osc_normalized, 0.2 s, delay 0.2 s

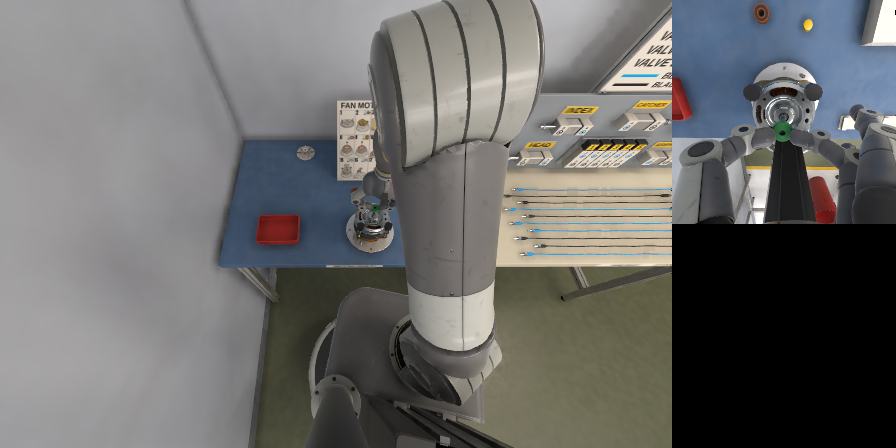R 453 139 168, 0 2 -100, 16 -99 -2, 17, tips 0 -23 158, 30 94 176, 0 17 160, -30 96 176. Base. Camera 3 170 873, 46 10 -88, 21 -98 0

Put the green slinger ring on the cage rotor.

[0.000, 0.000, 0.000, 0.000, 0.000, 0.000, 0.98, 0.000, 0.000, 0.000, 0.000, 0.000, 0.000, 0.000, 0.000, 0.000, 0.000, 0.000, 0.000, 0.000, 0.000, 0.000]
